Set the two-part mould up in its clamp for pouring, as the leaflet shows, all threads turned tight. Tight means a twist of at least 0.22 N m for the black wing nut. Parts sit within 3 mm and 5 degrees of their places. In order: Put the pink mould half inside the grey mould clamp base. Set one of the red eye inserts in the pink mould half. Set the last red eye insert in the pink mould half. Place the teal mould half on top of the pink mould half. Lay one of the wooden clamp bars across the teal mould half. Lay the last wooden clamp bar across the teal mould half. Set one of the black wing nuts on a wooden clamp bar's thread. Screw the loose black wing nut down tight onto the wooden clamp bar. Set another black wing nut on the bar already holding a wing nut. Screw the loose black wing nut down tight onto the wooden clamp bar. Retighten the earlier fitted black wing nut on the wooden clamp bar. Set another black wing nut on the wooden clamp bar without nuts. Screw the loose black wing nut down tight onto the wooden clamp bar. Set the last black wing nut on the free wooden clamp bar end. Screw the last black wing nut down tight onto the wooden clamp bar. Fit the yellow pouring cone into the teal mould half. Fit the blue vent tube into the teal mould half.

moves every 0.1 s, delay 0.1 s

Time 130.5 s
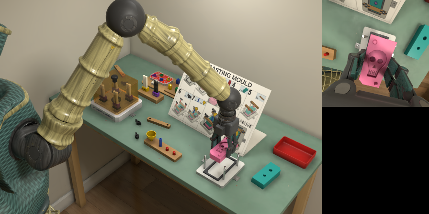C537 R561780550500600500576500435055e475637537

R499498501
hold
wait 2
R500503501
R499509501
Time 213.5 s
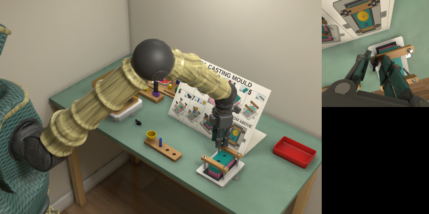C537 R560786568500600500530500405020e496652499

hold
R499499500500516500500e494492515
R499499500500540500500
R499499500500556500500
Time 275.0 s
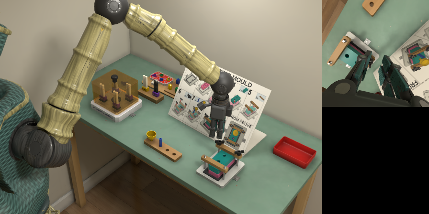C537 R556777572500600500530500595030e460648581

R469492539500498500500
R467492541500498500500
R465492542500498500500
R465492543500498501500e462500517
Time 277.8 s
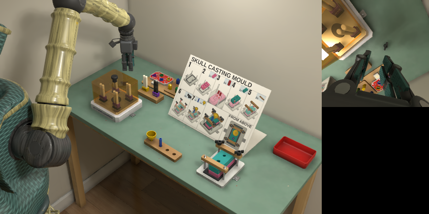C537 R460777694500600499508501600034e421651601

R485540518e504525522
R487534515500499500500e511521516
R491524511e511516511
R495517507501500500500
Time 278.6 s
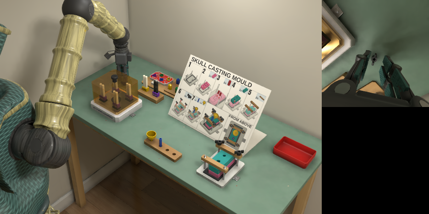C537 R453797704500600500507500600034e425665613

hold
hold
R501505499
R502511498
R503516498500501500500
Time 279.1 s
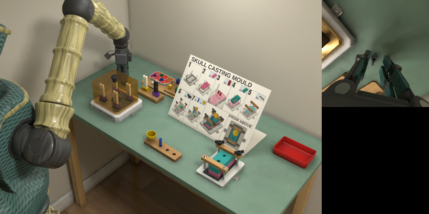C537 R453798704500600500507500600034e425665613

R502517499
R500514499
R500509500
R500503500
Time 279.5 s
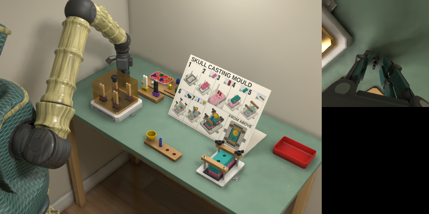C537 R454805703500600500508500600034e426669616

hold
R499499500500500500466
hold
hold
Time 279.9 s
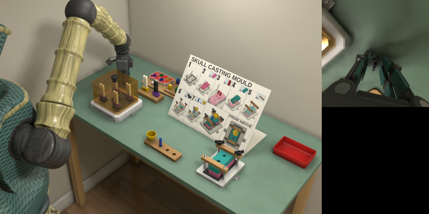C537 R454806703500600500508500600028e426669616

hold
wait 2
R501495499
R502490497500499500500
R505481494500497500500
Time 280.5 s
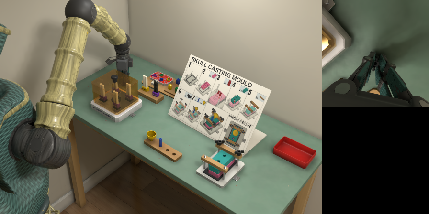C537 R454805703500600500508500600013e426669616

R509472489500496500500
R513462485500494500500
R516454482500493500500
R518451479499492500500
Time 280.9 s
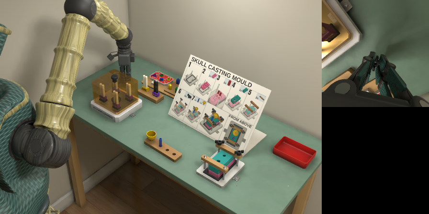C537 R457794699500600500502500600013e428661609

R520452477499492500500
R523456474499491500500e518473465
R527461470500489500500
R531470465500488500500
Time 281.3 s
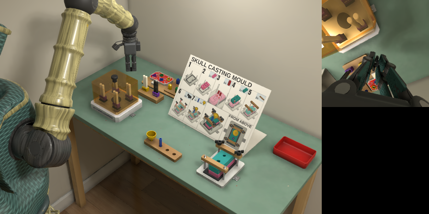C537 R466774689500600500490500599013e433648595

R533478461499488500500
R534486458499487500500
R535491457499487500500
R536496456499487500500
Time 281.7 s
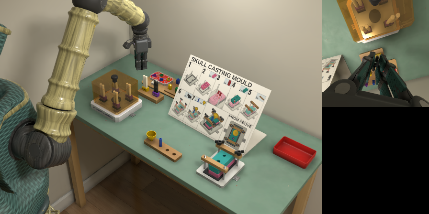C537 R479763673500600500471500596013e444639578

R535500455499487499500
R533503454500487499500e530494462
R532503454500486500500
R532505453499486500500
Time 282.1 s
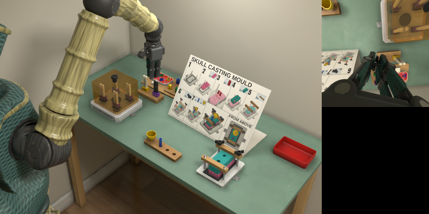C537 R494763653500600500453500588013e456636562

R531506453499487500500
R529506453499487499500
R529505452500487499500
R528505451500487500500e523503456
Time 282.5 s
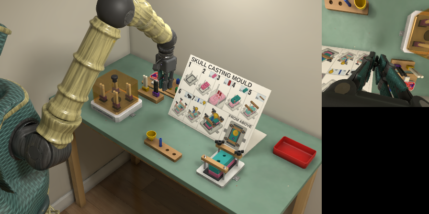C537 R507765633500600500436500577013e468635545

R527506450499487500500e523505455
R526506450499487499500e520505455
R524505450499487499500
R523505449499487499500
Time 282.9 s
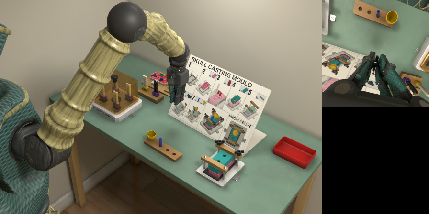C537 R519768612500600500422499563013e478637525

R523505448499487500500
R523505448499487500500
R522506448499487500500e489494480
R520506448499487499500e470479508
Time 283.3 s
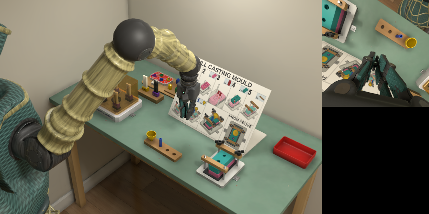C537 R529771590499600500411499546013e483640504

R519504450499487499500e467477518
R518502450499487499500e475483516
R518504450499487499500e484490510
R518508455500491499500e492495505
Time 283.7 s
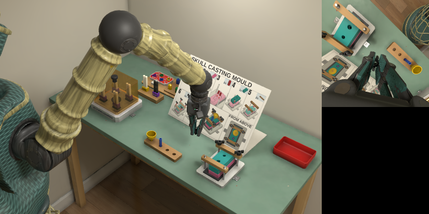C537 R537773567499600500404499527013e473633507

R514511463499494500500e498499503
R508510476499497499500e501500509
R504510486e501500515
R502508493e501500516
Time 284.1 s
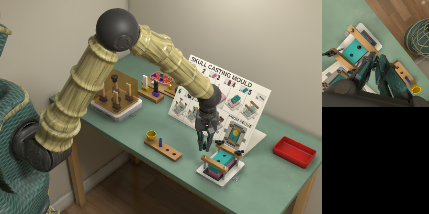C537 R543778551499600500402499517013e471632509

R502506496e500501512
Re500500507
hold
hold
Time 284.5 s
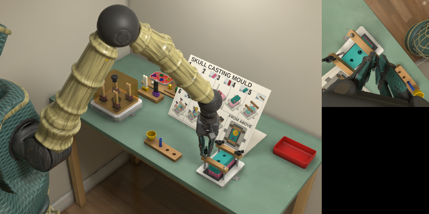C537 R544781549500600500402500518013e472633514

R499500500
R499500501
R499503501e501501505
R499505501e502502510
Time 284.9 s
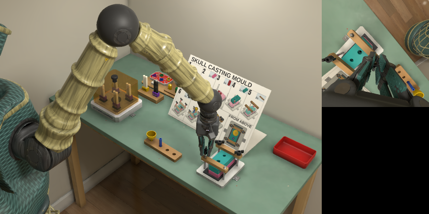C537 R544781549500600500402500518013e472632514

R500507500e502502511
R500507500e502502511
R499506500e503502508
R499505500e503502504
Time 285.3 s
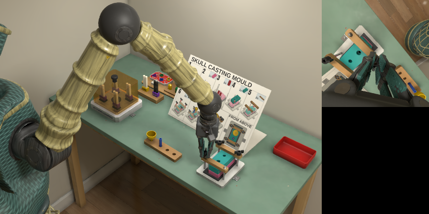C537 R544783549500600500402500518013e472633518

R499504500
R499504500
hold
R499502500
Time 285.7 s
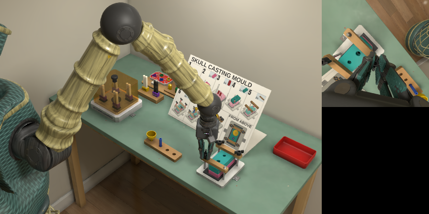C537 R544785549500600500402500518013e473634519

R499502501
hold
R499502500500504500500
R499502501500522501500
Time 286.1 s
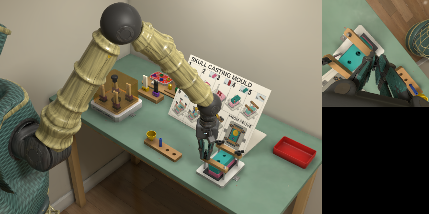C537 R544785549500600500402500518013e473634519

R499502501500543501500
R499502500500554500500
R499502500500556500500
R499502500500556500500
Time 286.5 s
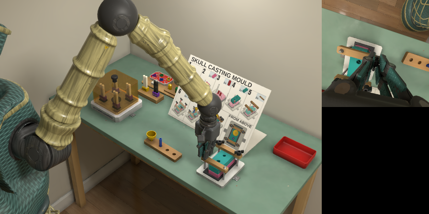C537 R544785549500600500431500572013e470633531

R499502500500556501500
R499502500500555501500
R499502500500555501500e488514554
R499502500500556501500
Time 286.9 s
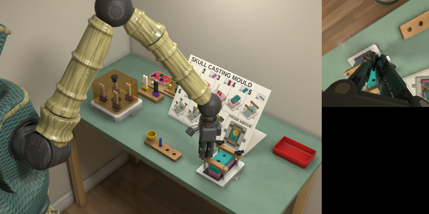C537 R544785549500600501505499600013e465635550

R499501500499556501500
R499501500499556501500
R499501500499556501500
R499501500500556500500
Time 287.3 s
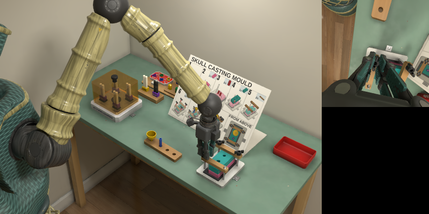C537 R544785549500600501576500565013e460643571

R499501500500556500500
R499501500500556501500e493532546
R499501500500556501500
R499501500499556501500
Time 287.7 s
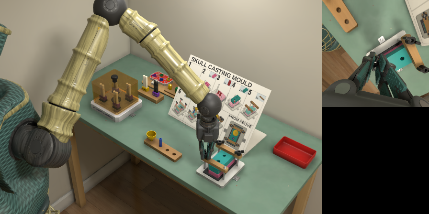C537 R544785549500600501599500488013e457654590

R499501500499556501500e495534535
R499501500500556501500
R499501500500556501500e497533529
R499501500500556501500
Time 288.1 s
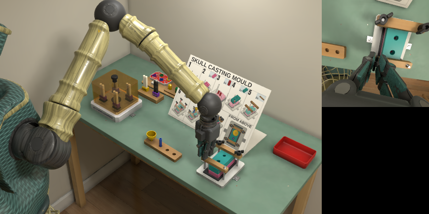C537 R544785549500600501559500419013e455667604

R499501500500552500500e497530523
R499501500500533500500
hold
hold
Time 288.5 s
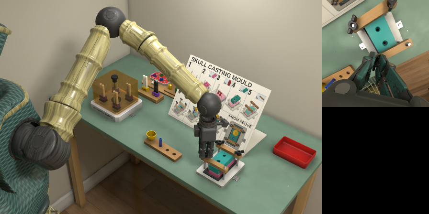C537 R544785549501600500504500400013e454678613

hold
R499501500499501501533
hold
R499500500500500500500
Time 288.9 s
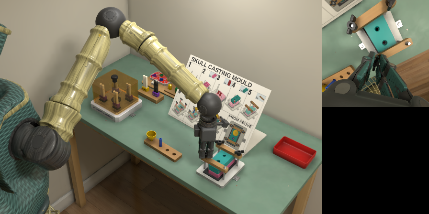C537 R544785548500600500503500400023e454678613

R500499500
hold
hold
R500500500500488500500
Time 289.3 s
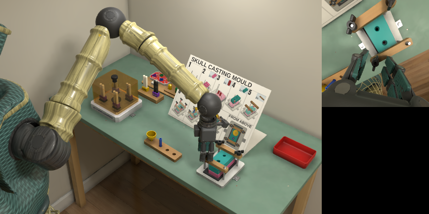C537 R544785548500600500504500400046e454678613

R499499500500467500500
R499499500500451500500e501475481
R499499500500444500500
R500500500500443500500e504471474
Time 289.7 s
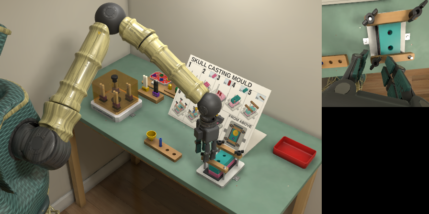C537 R544785548500600500553500415046e455672608

R500499500500442499500
R499499500500442499500
R499499500500441500500e506469465
R500499500500441500500
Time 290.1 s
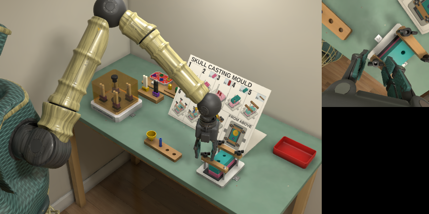C537 R544785549500600500599500485046e456658595

R500500500500440499500
R500499500500440499500
R499499499499440500500
R500499500499440500500
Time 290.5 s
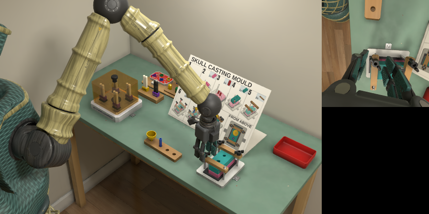C537 R544785549500600500573500568046e460645576

R500500501500440500500e511481451
R499499500500440500500
R499499500500440500500
R499499500500440499500
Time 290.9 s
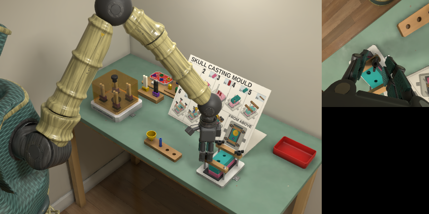C537 R544785549500600500492500600046e464637555

R500500500500440499500
R500500500500440500500
R500499500499440500500
R499499500499440500500
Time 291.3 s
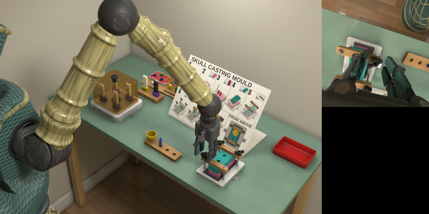C537 R544785549500600500417500556046e470634532

R499500500500441500500e513504453
R500500500500441500500
R500500500500444500500
R500500500500447500500e510507468
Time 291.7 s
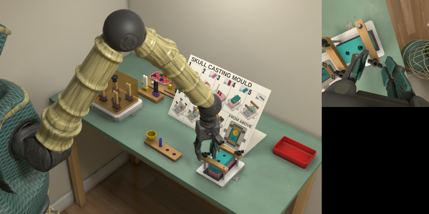C537 R544785549500600500404500471046e476635512

R499500500500448500500e504503487
R499499501500448499500e500500498
R498499501500448499500e499499500
R499499499499447500500e500500501
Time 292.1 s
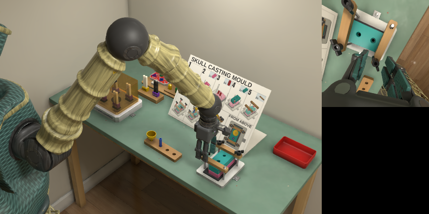C537 R544785549500600500452500412046e478637503

R500500500499454500460e500500501
R500500501500474500460e500500501
R499500500500491500460
R499499499500499500470
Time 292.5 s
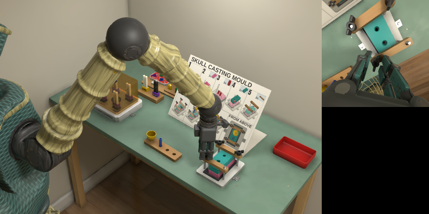C537 R544786549500600500503500400017e478637503

hold
hold
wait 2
R499499500500524500500
R499499500500547500500
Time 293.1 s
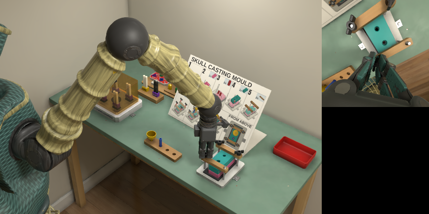C537 R544786549500600500504500400013e478637503

R499499501500557500500e485491550
R499499500500558500500
R499499500500558500500
R499499501499558500500e485499553
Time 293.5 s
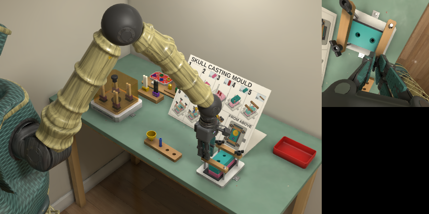C537 R544786549500600501434500425013e473634521

R499499501499558500500e485502556
R499499501500557500500
R499499501500557501500e487508553
R499499501500557501500
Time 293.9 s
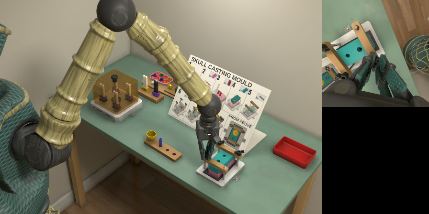C537 R544786549500600500400500501013e468634541

R499499501499557501500
R499499501499557501500e488517553
R499499501500557500500e488520554
R499499501500557500500
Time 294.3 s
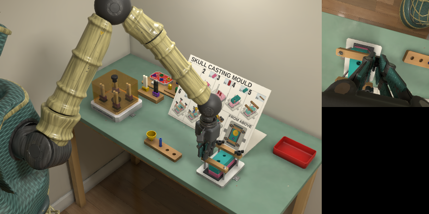C537 R544786549500600500435500576013e463640563

R499499501500557501500
R499499501500557501500e490529549
R499499501500557501500
R499499501499556501500e492533543
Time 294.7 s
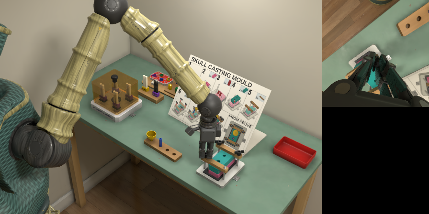C537 R544786549500600501515499599013e458650584

R499499501500556501500
R499499501500557500500e494533536
R499499501500557500500
R499499501500557501500e496533529
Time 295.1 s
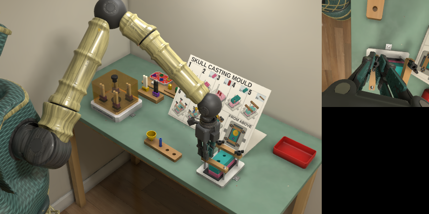C537 R544785549500600500584500554013e456663600

R499499500500557501500
R499499501500555501500e497530523
R499500500500554500500
R499500500500554500500e499527518
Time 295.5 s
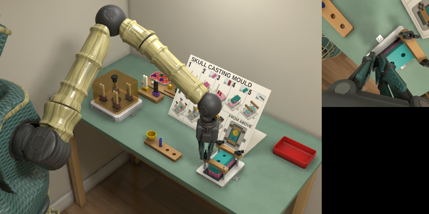C537 R544785549500600500597500474013e454677611

R499500500500555500500
R499499500500555501500e500525515
R499499500501555501500e501525513
R499500500500555500500
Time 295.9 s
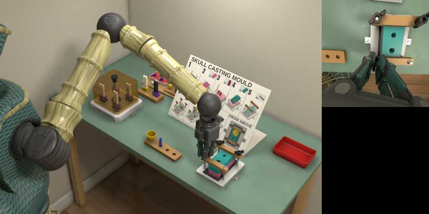C537 R544785548500600500548500412013e454688618

R499500500500540500500e500517508
R499499500500519500500
hold
hold
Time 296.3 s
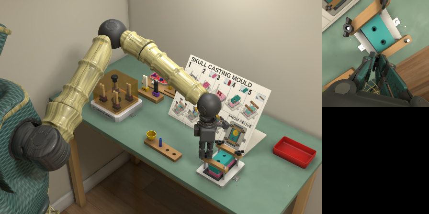C537 R544785548501600500493500400013e454695622

R499499500500499501533
hold
hold
R499500499500500500500
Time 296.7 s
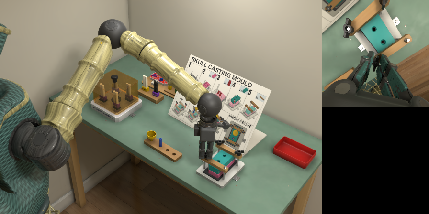C537 R544785549500600500493500400029e454695622

hold
R499500499500486500500
R499500499500465500500e500485493
R500499499500452499500
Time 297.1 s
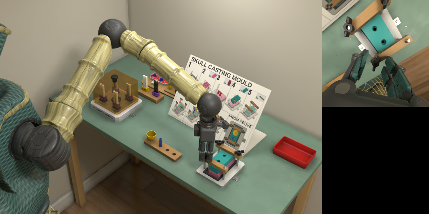C537 R544785549500600500500500400046e454694622

R500499500500447499500e500477488
R499499501500445500500
R500499501500445500500e501476486
R500499500500445500500
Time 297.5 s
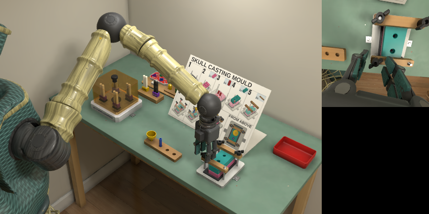C537 R544786549500600500569500428046e454684616

R500500500500445499500e501474482
R500499500500445499500
R499499500499445500500e501473479
R499499500499444500500
